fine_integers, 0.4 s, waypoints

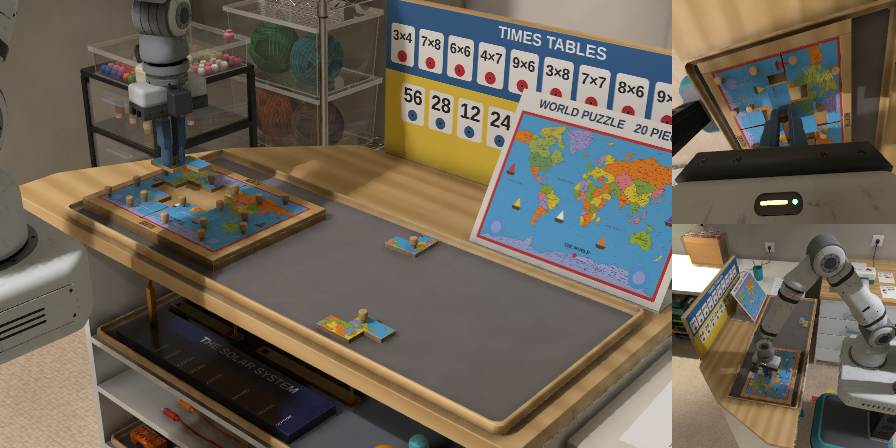R 476 163 86, 0 0 -100, 99 -12 0, 11. Base. Camera -355 -1034 667, 63 64 -44, 71 -71 0
47634,16348,8616,-23524,-20817,96,1051,0,0,0

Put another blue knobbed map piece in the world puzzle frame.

47576,16696,8293,-23821,-20376,34,651,0,1,0
